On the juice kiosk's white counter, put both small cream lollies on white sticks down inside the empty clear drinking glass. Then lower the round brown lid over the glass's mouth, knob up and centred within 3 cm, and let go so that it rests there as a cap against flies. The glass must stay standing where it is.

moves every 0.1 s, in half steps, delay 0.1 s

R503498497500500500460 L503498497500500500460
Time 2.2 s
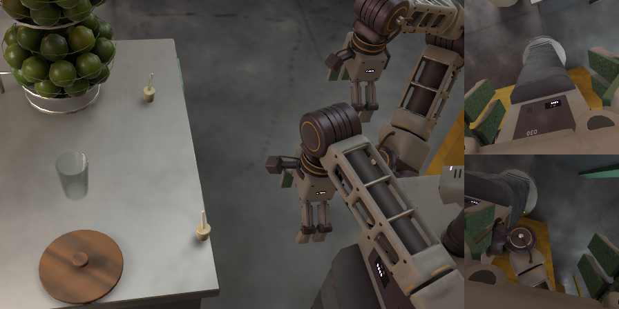C550 R582710468500600499483501598112e652702522 L558724407500600500482500598112e608687322

R495502504501500502460e488506513 L497504503501504504460
R482510515500502504460e472518532 L486516509501512508460
R460522535497506510460e466530545 L468536523502524516460
R437534554497508514472e471538547 L446558538503536525467
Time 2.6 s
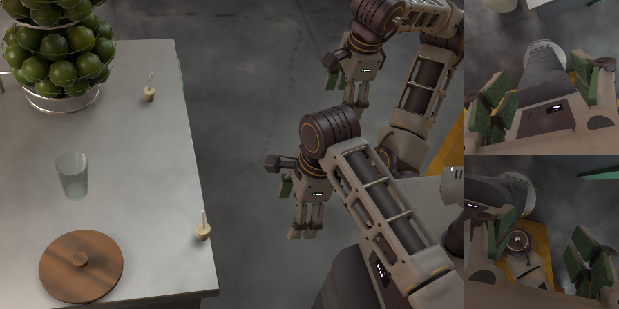C550 R579712470497600499484501599065e649703526 L556727408496600501488499599070e607688322

R419544567496510519500e475544548 L432574547504546533500
R411550575497510520500e477548547 L426582552505552536500
R408550574495510521500e479552545 L426582552506554538500
R410550573496510523500e479552540 L426584552506556538500
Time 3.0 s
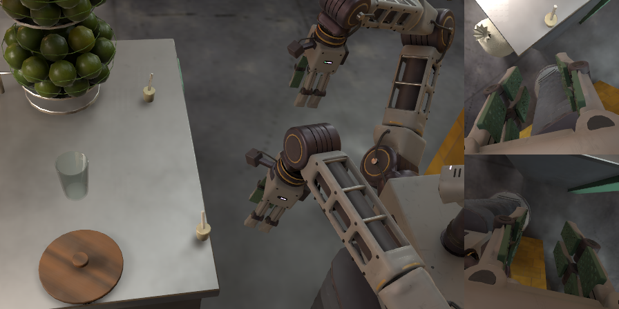C550 R561722486485599496491503600048e644713536 L540743419475596508523498597048e600691323

R410550573498512522500e481550535 L429580551506554538500
R409548575498512522500e482548531 L432574547505550536500
R409550575498512522500e485546527 L446560538504540528500
R407548576499512524500e487540522 L465540526505528519500
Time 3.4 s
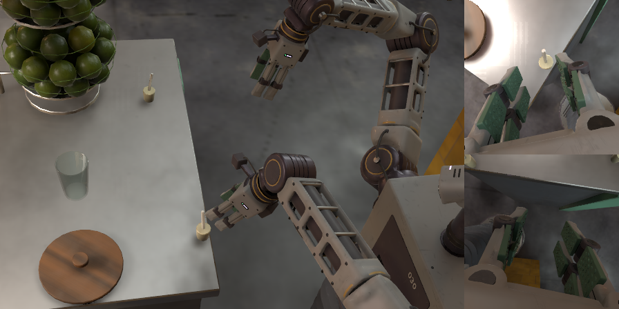C550 R540734502470595494498506600048e639724544 L524760430457587524557505582048e591698324

R408548578499512524500e487534518 L483520513504516511500
R410550577496512523500e487530516 L496504501502506506500
R410550577496512523500
R410548577499512524500
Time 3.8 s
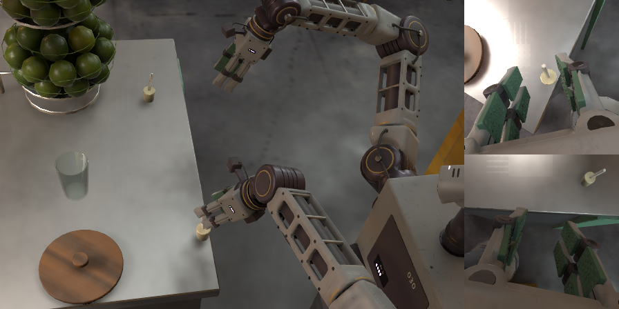C550 R520746518455589494505509599048e636731548 L521765433454584530564508576048e587701324

R408550578499512524500
R406550579496512523500
R412546577498512522500 L502498499
R418544572497512520500
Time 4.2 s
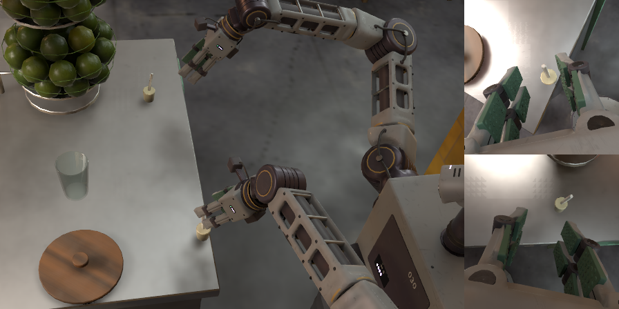C550 R499757534442581495511514598048e631737551 L521764433454584530564508576048e588701324

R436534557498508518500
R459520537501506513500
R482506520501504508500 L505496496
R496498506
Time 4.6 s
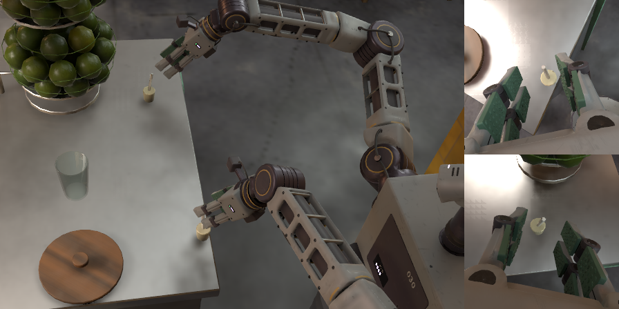C550 R486765545434575497514516598048e625741552 L520765433454584530564508576048e588701324

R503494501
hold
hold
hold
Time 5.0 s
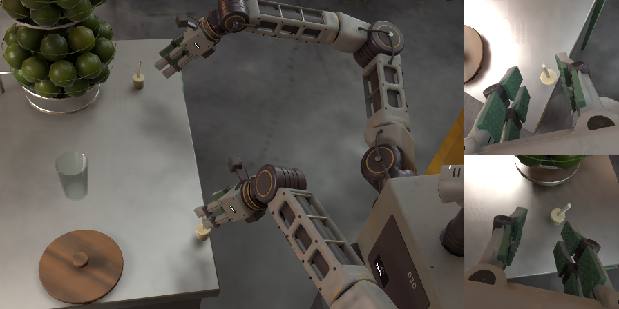C550 R486765545433574498515516598048e625741552 L521764433454584530564508576048e588701324

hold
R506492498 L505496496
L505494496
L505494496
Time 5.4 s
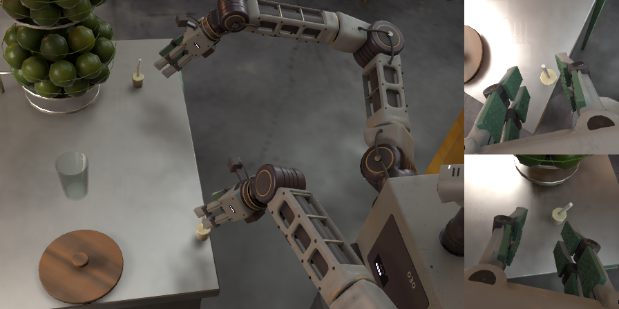C550 R486764546433574498515516598048e625741552 L521765433454584530564508576048e588701324

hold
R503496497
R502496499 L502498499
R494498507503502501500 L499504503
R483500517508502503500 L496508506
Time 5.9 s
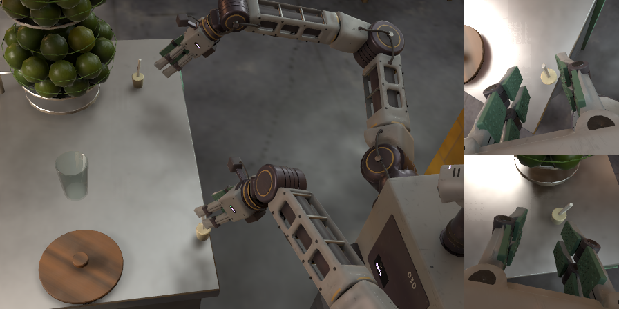C550 R486764546433574498515516598048e625741552 L521764433454584530564508576048e588701324

R466506530510502505500 L489518511
R455510539513502506500 L482524515501500502500
R453514533511502506500 L481528518
R459516522508502505500 L483526517
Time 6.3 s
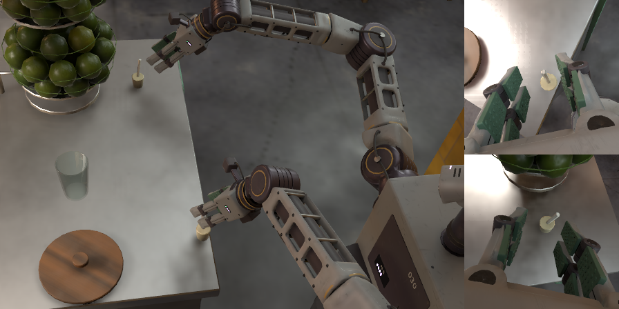C550 R479766552431572504516510598048e619744553 L518768435454583530564508576048e585702327

R466516511 L490518512
R469516503 L496508506499500503500
R478512498 L500500500
R487506499
